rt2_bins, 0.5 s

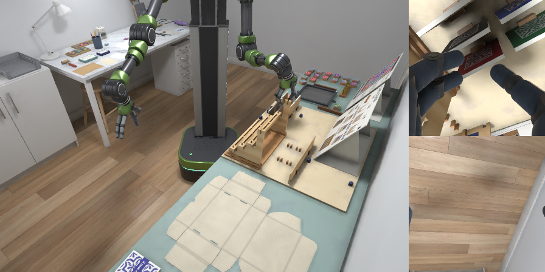R 691 -326 137, 19 -3 -98, 96 -22 19, 126, tips 0 -75 146, 12 74 147, -12 74 147. L 403 446 147, 1 -3 -100, -39 92 -4, 26, tips 0 22 146, 12 -21 147, -12 -21 147. Base. Camera 1711 167 914, -78 -10 -61, -10 99 -3

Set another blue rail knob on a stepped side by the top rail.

0 128 128 128 128 128 128 0 128 128 128 128 128 128 128 128 128 93 199 94 131 130 145 203 128 128 128 128 128 128 128 128 128 128 128 128
